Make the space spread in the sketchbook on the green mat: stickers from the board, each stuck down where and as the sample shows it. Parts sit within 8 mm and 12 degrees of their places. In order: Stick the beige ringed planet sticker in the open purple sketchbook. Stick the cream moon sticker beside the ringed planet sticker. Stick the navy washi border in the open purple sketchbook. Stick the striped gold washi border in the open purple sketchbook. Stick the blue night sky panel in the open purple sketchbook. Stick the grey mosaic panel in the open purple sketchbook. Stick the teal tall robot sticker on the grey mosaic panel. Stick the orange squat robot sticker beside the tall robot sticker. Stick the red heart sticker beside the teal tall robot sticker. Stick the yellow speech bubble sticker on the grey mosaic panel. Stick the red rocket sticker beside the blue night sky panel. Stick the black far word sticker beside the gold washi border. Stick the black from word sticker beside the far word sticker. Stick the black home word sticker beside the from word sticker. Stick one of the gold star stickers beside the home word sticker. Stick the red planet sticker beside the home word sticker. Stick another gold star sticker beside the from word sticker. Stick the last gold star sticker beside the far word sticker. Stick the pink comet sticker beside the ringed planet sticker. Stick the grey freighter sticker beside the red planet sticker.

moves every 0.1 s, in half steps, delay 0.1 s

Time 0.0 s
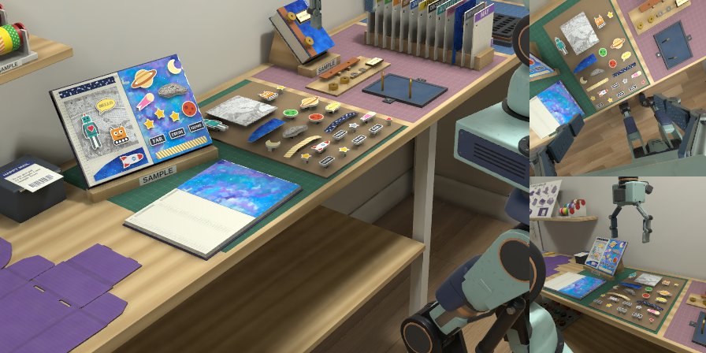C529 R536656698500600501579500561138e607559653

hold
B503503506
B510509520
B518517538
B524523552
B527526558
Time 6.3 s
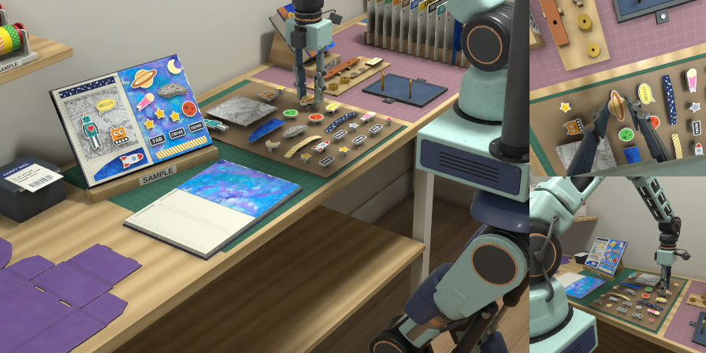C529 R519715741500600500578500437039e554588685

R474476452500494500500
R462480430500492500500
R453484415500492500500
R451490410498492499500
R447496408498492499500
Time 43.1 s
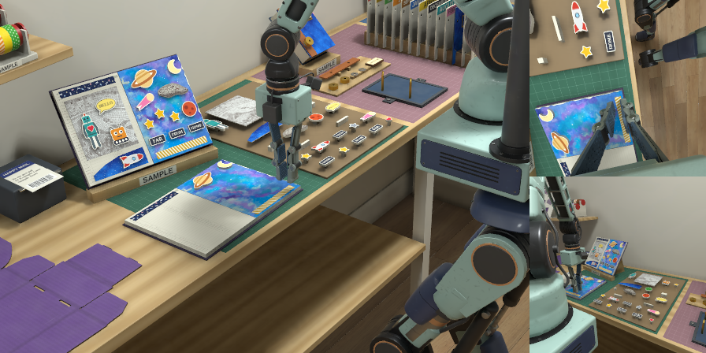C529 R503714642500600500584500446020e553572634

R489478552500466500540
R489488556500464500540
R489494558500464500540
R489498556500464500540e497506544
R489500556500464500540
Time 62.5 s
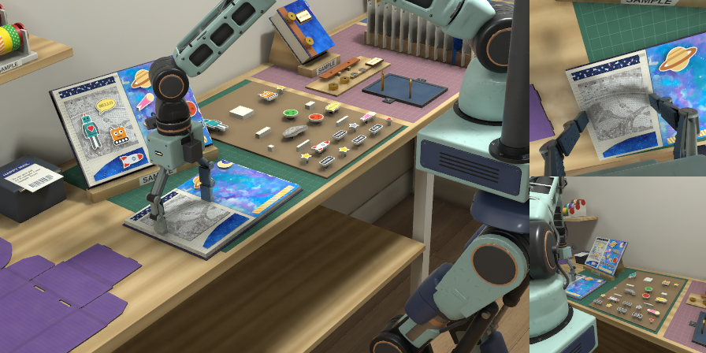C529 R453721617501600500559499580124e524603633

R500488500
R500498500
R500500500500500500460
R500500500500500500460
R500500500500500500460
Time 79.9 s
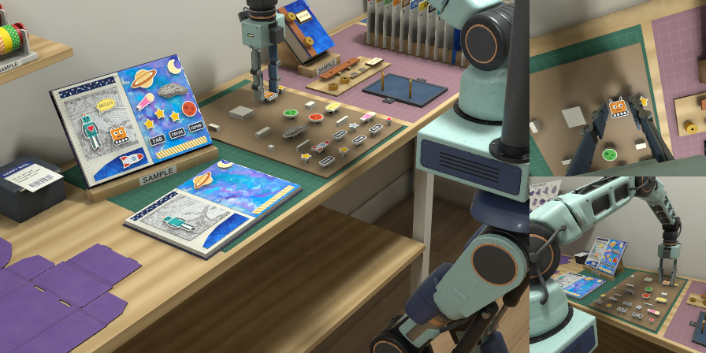C529 R492718754500600500563500578044e550610700

hold
hold
R500498500
R500486500
R499472497
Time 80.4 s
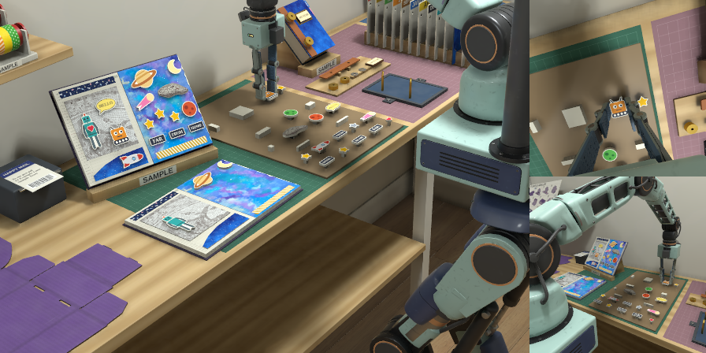C529 R492718754500600500563500578032e550610700

R499468487
R496472472
R492476447499500497500
R489480424
R485486407
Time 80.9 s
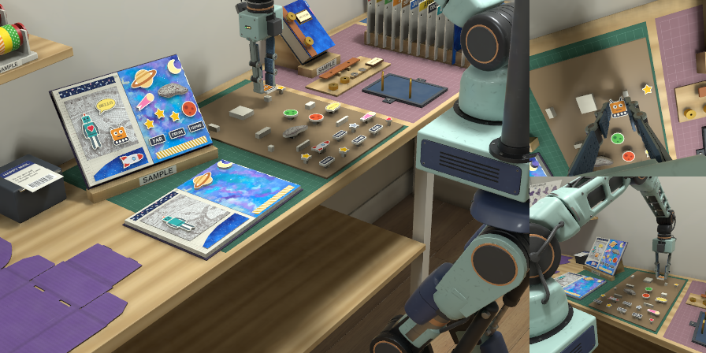C529 R491711747500600500563500578032e551602696

R484490398e501454457
R484496400500498500500
R484498398
R483500395
R482500397
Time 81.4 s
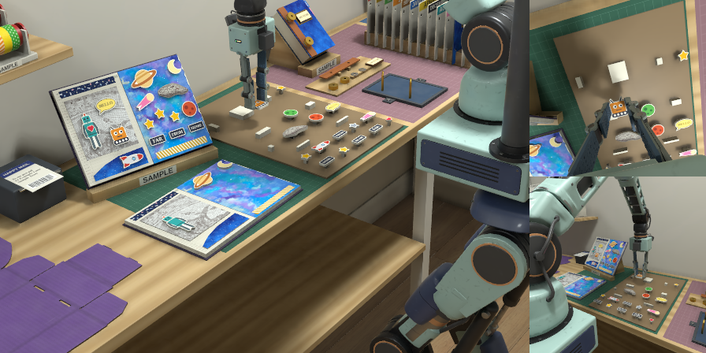C529 R486708717500600501562499578032e550590683

R482500399
R481500396
R480498398498498499500
R480500398
R478500397
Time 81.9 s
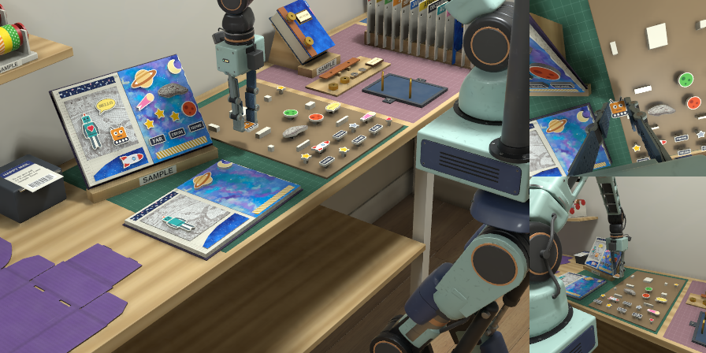C529 R481708692500600500562500579032e547584670

R478500397
R476500397
R479500400500498500500
R477500399
R475500399
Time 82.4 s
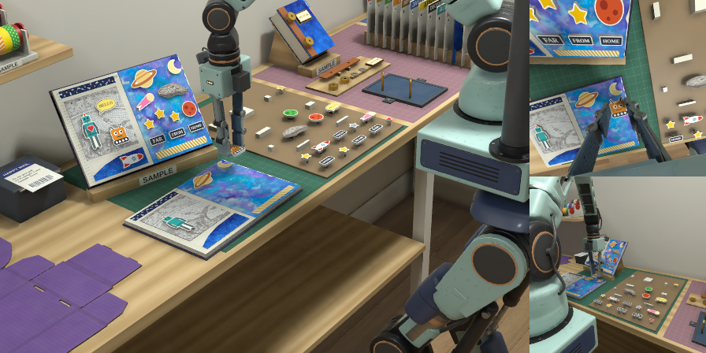C529 R474708661500600500561499579032e542583656

R475500399
R475500400
R475502400
R474506402
R477512410499498502500
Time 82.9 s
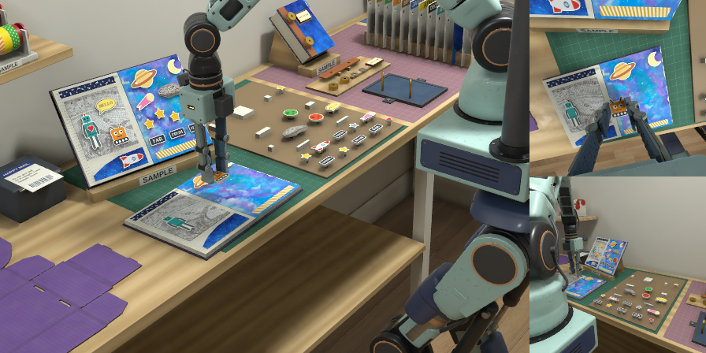C529 R467709633500600500561500579032e537586643

R480516424
R486518446
R491520470
R495514487
R497506497
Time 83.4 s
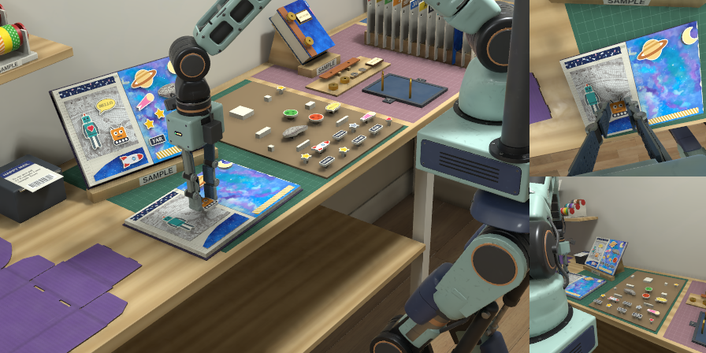C529 R463713617500600500560500580032e532591634

R500502500
hold
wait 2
R503510499501500498500
R503520499
R500522500
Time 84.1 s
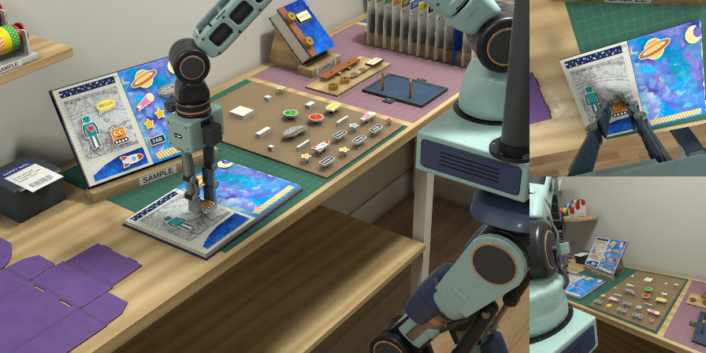C529 R463714617500600500560500580032e531593633

R500514500
R500510500
R500508500500498500510
R500504500500498500505
hold
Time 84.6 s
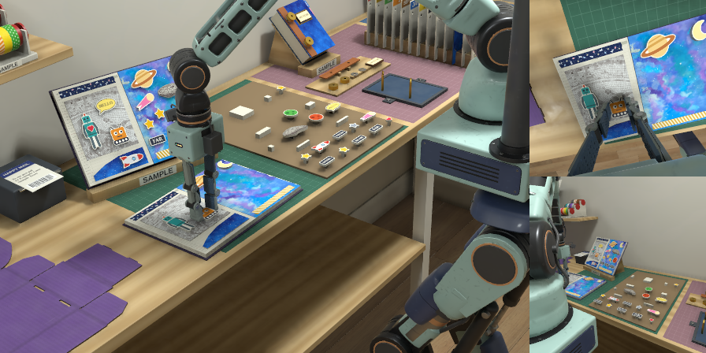C529 R463719617501600500559500580033e530595633

hold
hold
R500492500
R500484500
R500486500
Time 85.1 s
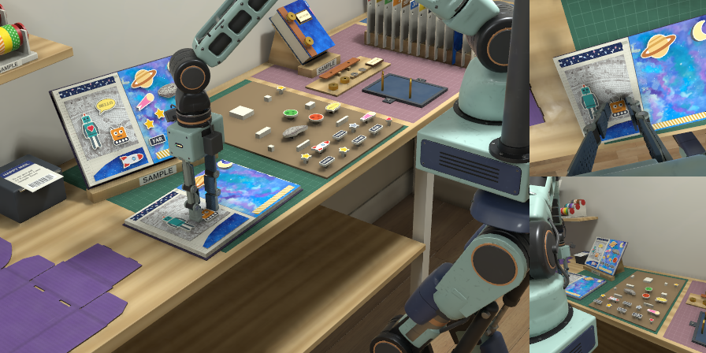C529 R463718617500600500559500581037e530594633

R500492500
hold
hold
R500500500500500500472
hold
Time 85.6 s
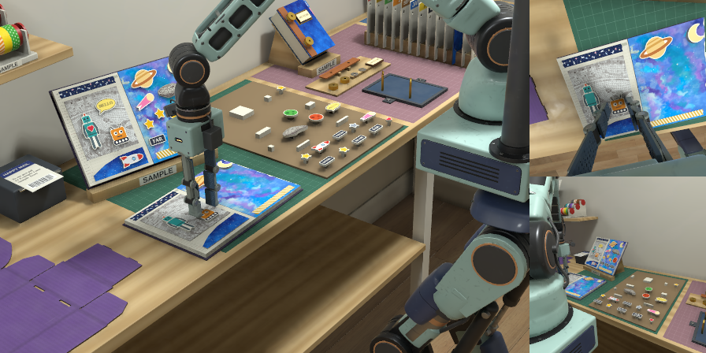C529 R463716617500600500559500581037e531593633

hold
hold
hold
hold
R500502500
R500508500
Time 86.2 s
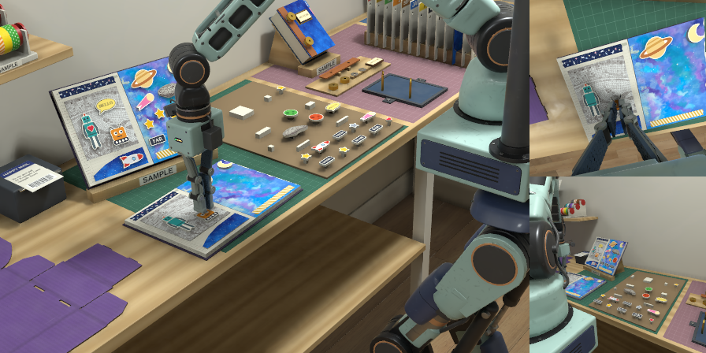C529 R463716617500600500559500581008e531593633

R500514500
R500514500
R500512500
hold
hold
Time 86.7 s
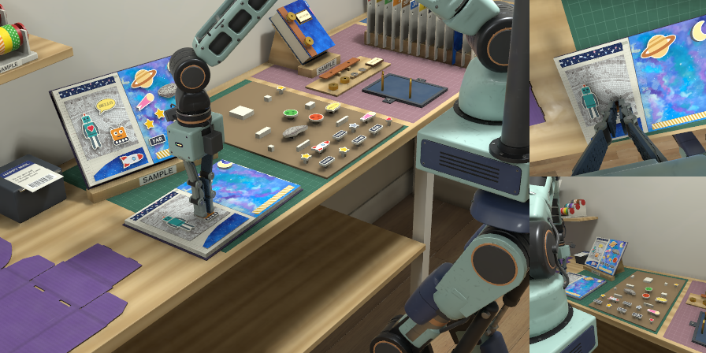C529 R463718617500600500559500581007e530594633

R500494500
R502480501500502500518
R510468508500508500500
R520464519500516500500e522470516
R537468537500524500500
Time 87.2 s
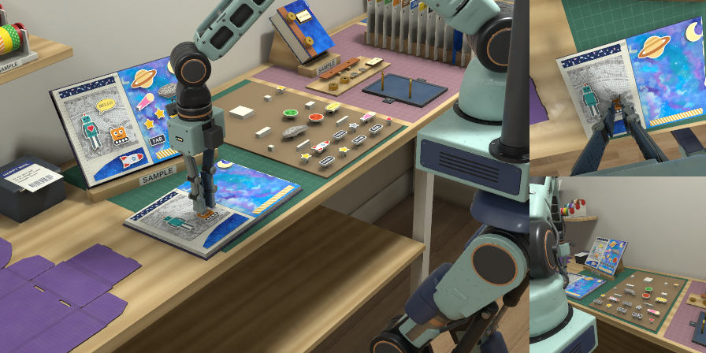C529 R464714617500600500561500579020e532592633

R555474556500530500500
R566482565500532500500
R571488569501532498500
R572494571501530498500
R574498572501530498500
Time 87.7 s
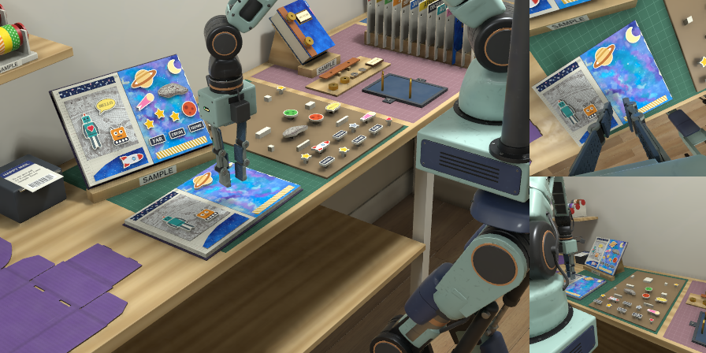C529 R479708632500600500581500559025e543579639

R576500573501532498500
R574500572501532498500
R576500573501532498500
R576500573501532498500
R574500572500532500500
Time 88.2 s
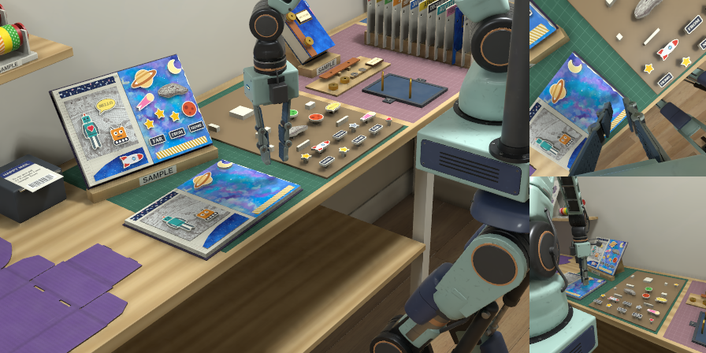C529 R500708652500600500595500533025e555570645

R574500572500534500500
R576500573501532498500
R576500573501532498500
R574500572501532498500
R574500572501532498500
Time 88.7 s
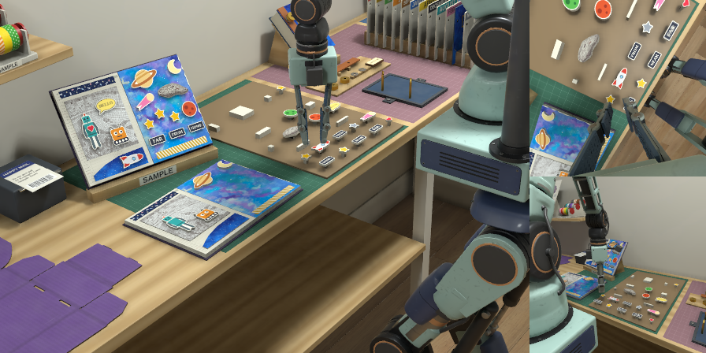C529 R521708672500600500600500502025e566566652

R574500572501532498500
R573500574501532498500
R572500571500532500500
R574500572500532500500
R575502570501530498500
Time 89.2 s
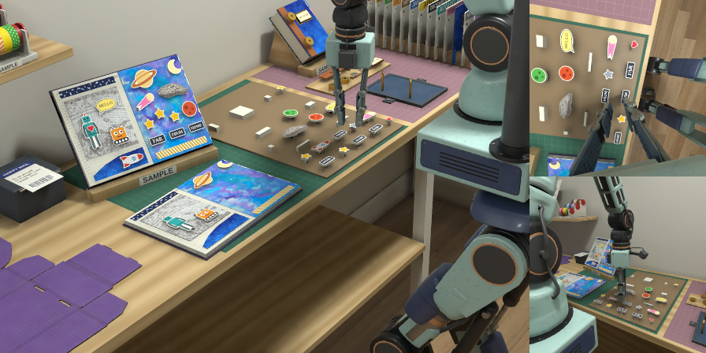C529 R541708692500600499596500471025e574564659

R573506570501530498500
R564510564501532498500
R555514556501532498500
R538516538503524499500
R523518523503516499500
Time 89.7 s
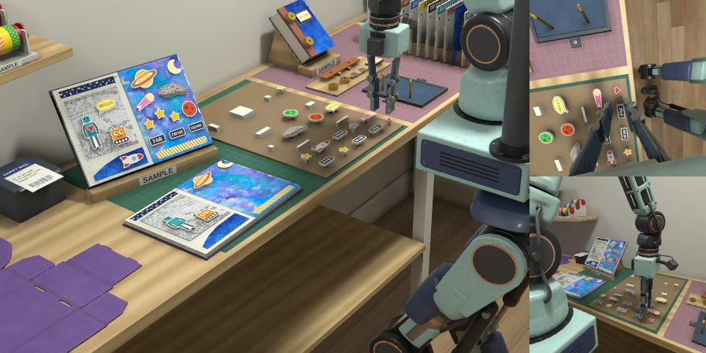C529 R560710710500600499583500444025e577566668

R511514509501510498500
R503508503
hold
hold
R498514499
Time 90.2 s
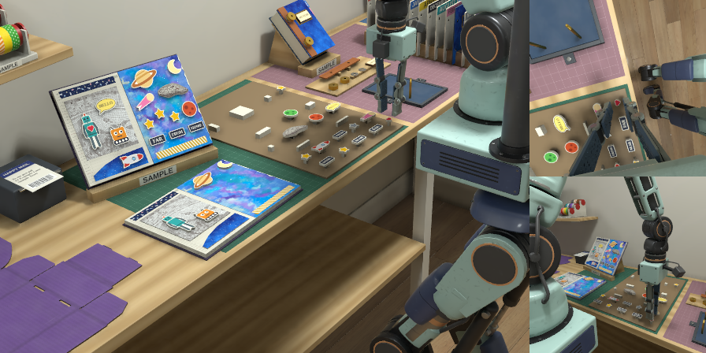C529 R564713713500600499578499437025e576567672

R500526500
R500526500
R500520500
hold
R500502500
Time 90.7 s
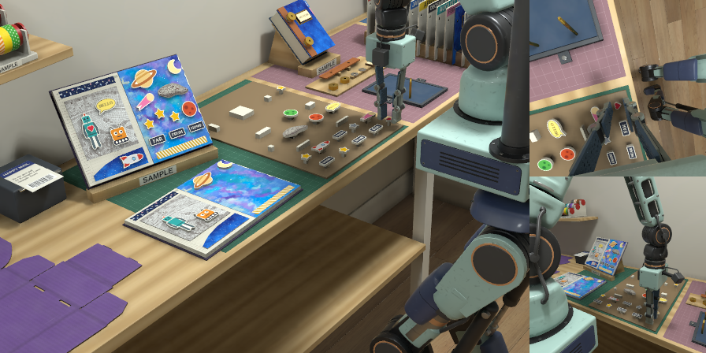C529 R564718713500600499578499437025e574570676

hold
R500500500502500501484
hold
hold
hold
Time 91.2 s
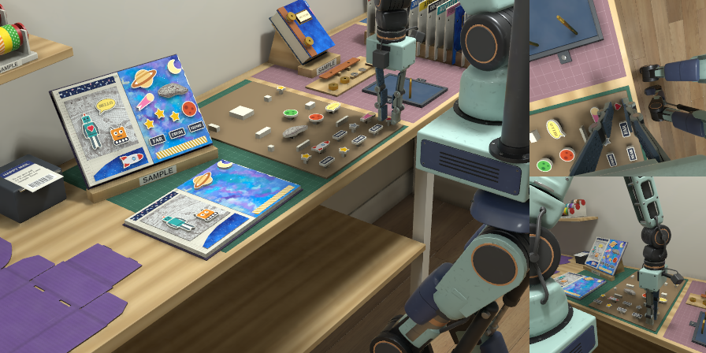C529 R563718713500600500578500437018e574570676

hold
hold
R500492500500500500496
R500478500
R496470494
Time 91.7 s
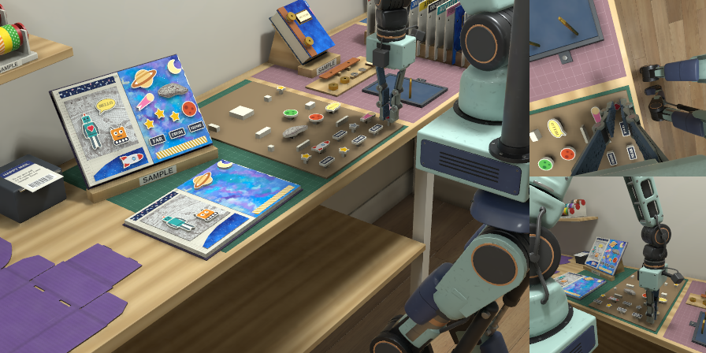C529 R563717713500600500578500437013e575570675

R487470486
R470474472498500499500
R451478456
R436482441
R426488432500498500500
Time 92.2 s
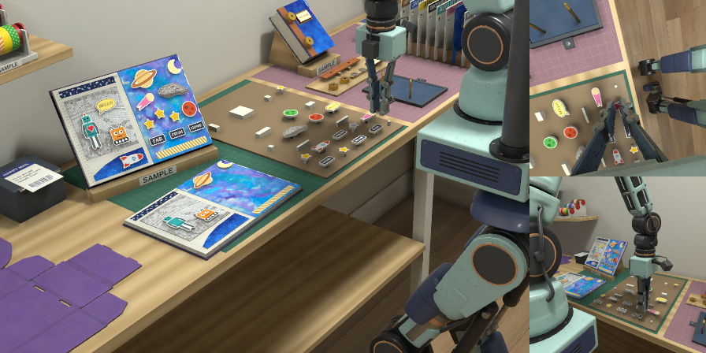C529 R555710706500600500578500437013e575565666

R424494429
R422498428
R424498429
R424500429
R424500429499498502500
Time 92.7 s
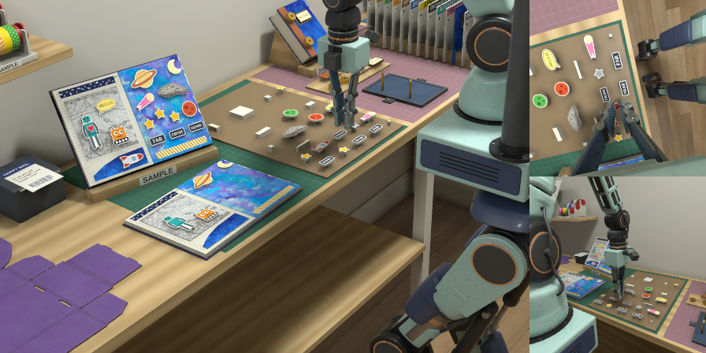C529 R536708688501600500578500438013e569565654

R423500431
R423500431e471512475
R422500428500500500500e468514473
R422500428
R424500429499498502500
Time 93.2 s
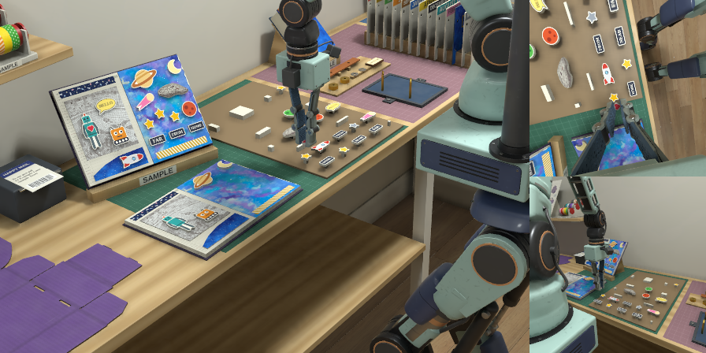C529 R512708666501600500579499438013e560568645

R424502429
R424500429
R424500429
R423500431
R423502431
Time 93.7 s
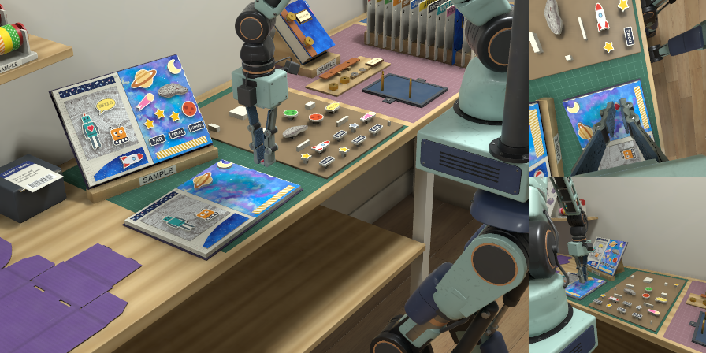C529 R490708646501600500579500439013e550574635

R424502429499498502500
R422500428
R423500431
R424502429
R424504429
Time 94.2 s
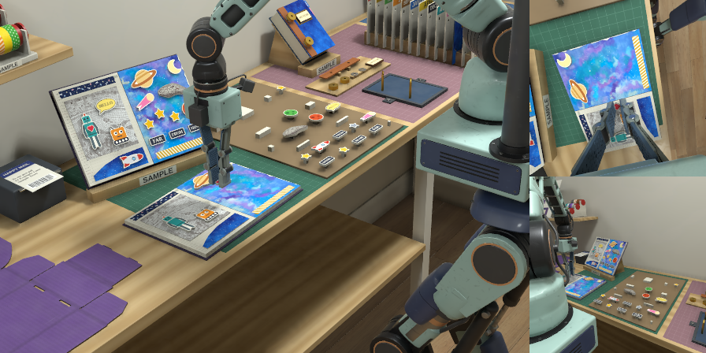C529 R470708629501600500580500440013e539584626

R426506432500498500500
R434512440
R450516455
R469516472
R483514484
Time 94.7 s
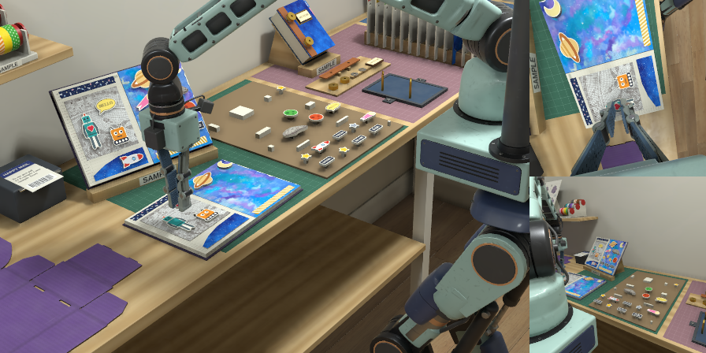C529 R451711611501600500580499440013e529600618

R492510494
R496504498499500502500
hold
hold
hold
R502510501
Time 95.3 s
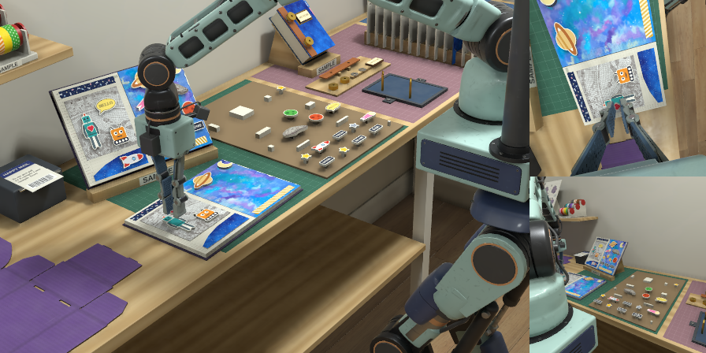C529 R450713610500600500580500440013e527603617

R503518499
R501520498
R500516500
R500512500
R500508500500500500510
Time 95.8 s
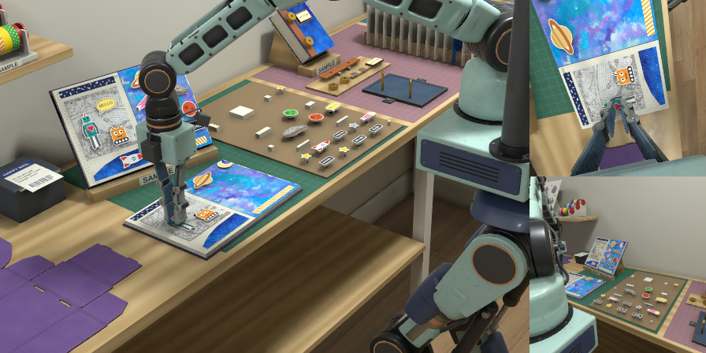C529 R450716609500600500580500440013e526605617

R500504500500500500505
hold
hold
R500498500
R500492500
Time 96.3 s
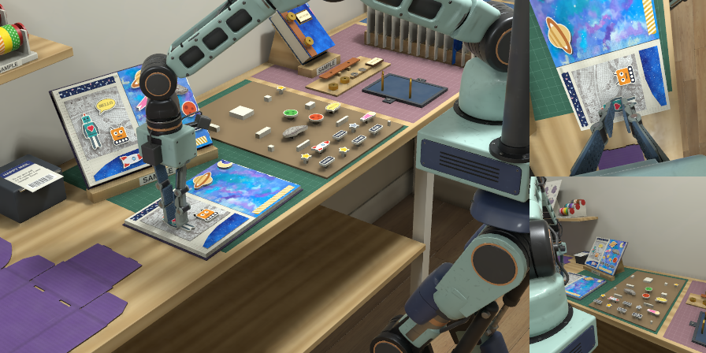C529 R450718609500600500580500440018e526605617

R500484500
R500484500
R500492500
hold
R500500500500500500482
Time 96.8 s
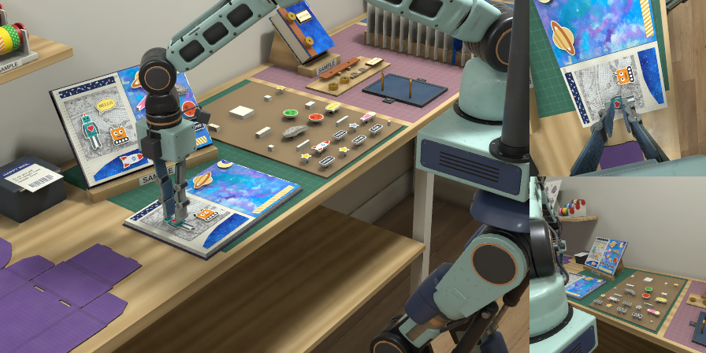C529 R450715609500600500580500440018e527604617

hold
hold
hold
R500502500
R500508500
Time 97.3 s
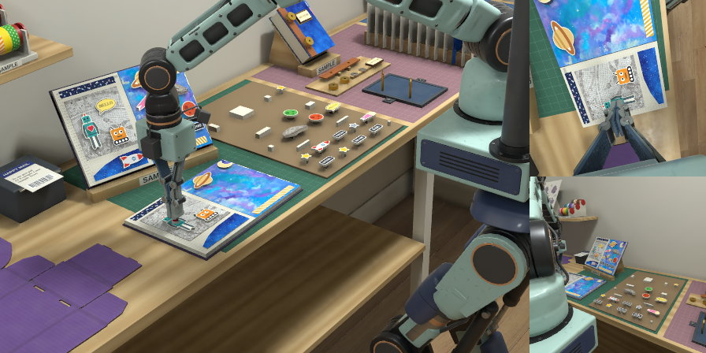C529 R450715609500600500580500440000e527604617

R500514500
R500514500
R500512500
hold
hold
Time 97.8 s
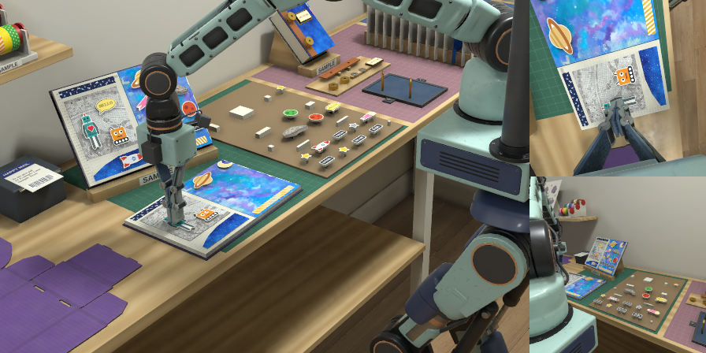C529 R450717609500600500580500440000e526605616

R500494500
R501480503500500500533
R506470511
R515470521
R527474544
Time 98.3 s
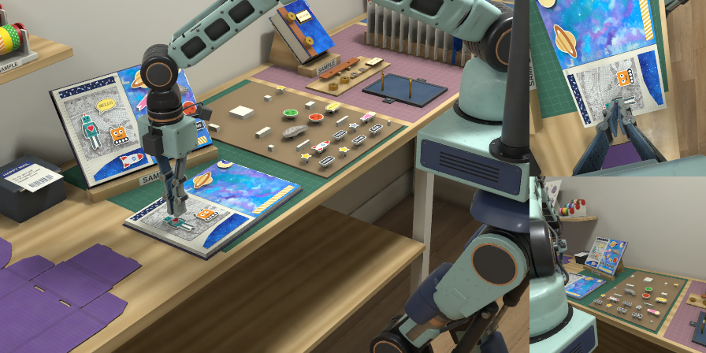C529 R451713611500600500580500440009e527602617

R542478565
R552482578
R555488582
R557496587501502498500
R557498587
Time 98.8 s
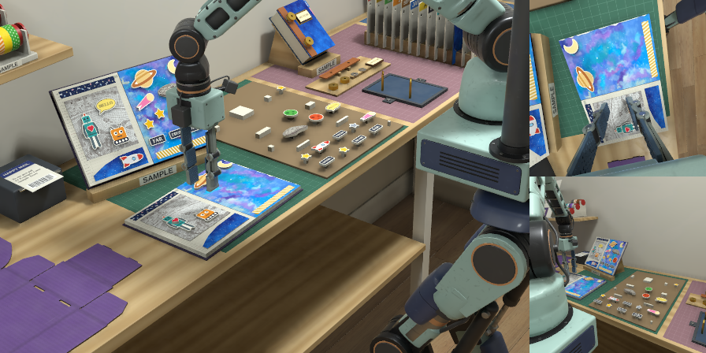C529 R462708628499600500580500440039e535589625

R557500587
R555500586
R556500584
R556500584500502500500
R557500587
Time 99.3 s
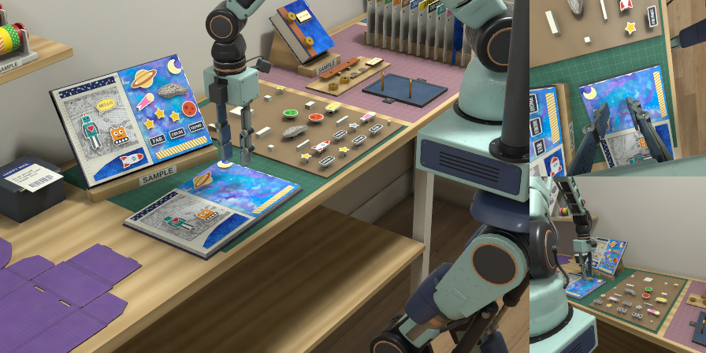C529 R478708652500600500580500440039e542580636

R555500586
R554500583e522486546
R557500587
R558498585501502498500
R557500587
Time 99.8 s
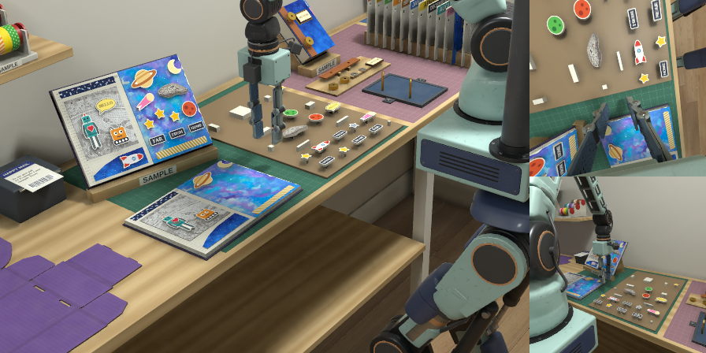C529 R496708678500600500579500439039e549575649

R555500586
R555500586
R556500584
R554500583500502500500
R557500587
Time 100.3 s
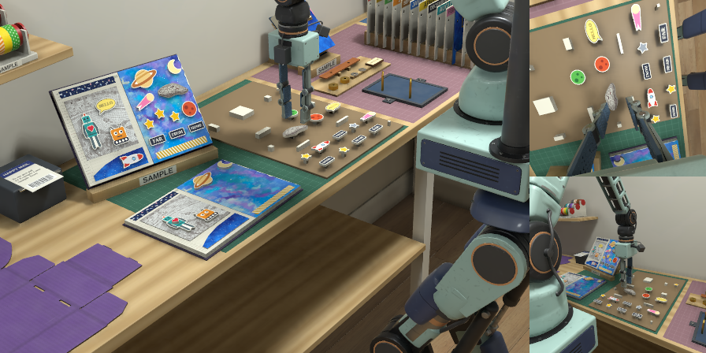C529 R511708702500600500579500438039e555574660

R557500587
R556502584
R554506583
R550510577
R541512563
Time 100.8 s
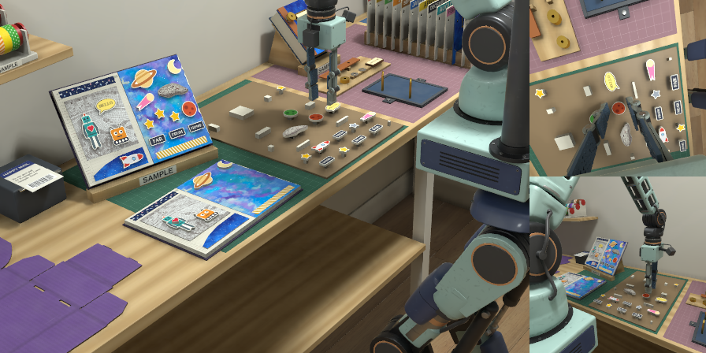C529 R527709725500600500578500438039e560576673

R529514545
R519518527500502500500
R507514514
R501506503
hold
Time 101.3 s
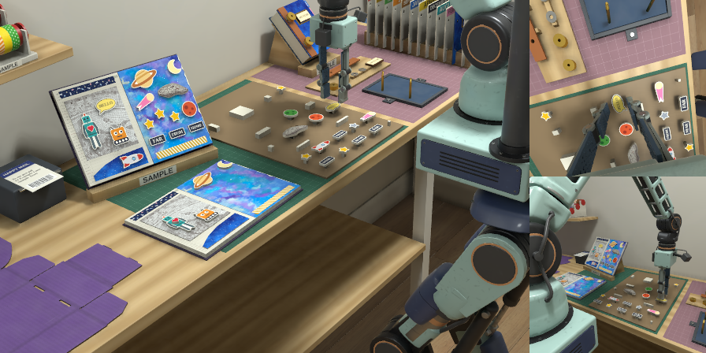C529 R533713734500600499578500437039e561579681

R500500500
hold
hold
R498512499
R499524497
R499526497500498500500
